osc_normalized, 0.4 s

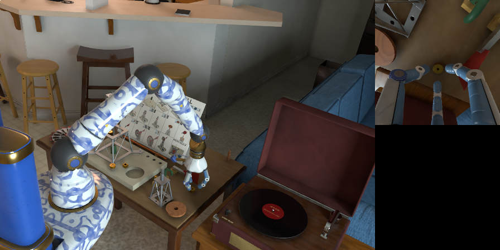R 444 -288 51, 0 1 -100, 97 -24 0, 38, tips 0 -27 146, 24 13 147, -23 13 147. Base. Camera -656 -641 1009, 81 30 -51, 39 -92 8

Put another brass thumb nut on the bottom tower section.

[0.002, 0.011, -0.065, -0.013, 0.003, 0.166, 0.46, 0.000, 0.000, 0.000, 0.000, 0.000, 0.000, 0.000, 0.000, 0.000, 0.000, 0.000, 0.000]
